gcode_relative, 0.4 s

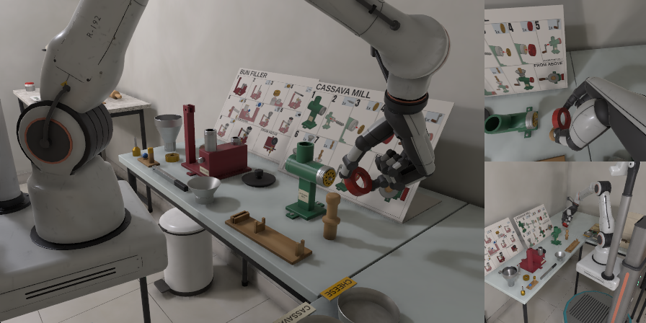R 574 -182 142, -26 53 -81, 85 -26 -45, 32, tips 21 30 176, 22 103 178, 9 64 89, -14 61 80, -31 60 72. Base. Camera 14 -672 435, 47 81 -35, 87 -50 0

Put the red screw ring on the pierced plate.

G91 G1 X8.8 Y9.9 Z-5.1 A15.6 B-5.1 C2.7 S16.8
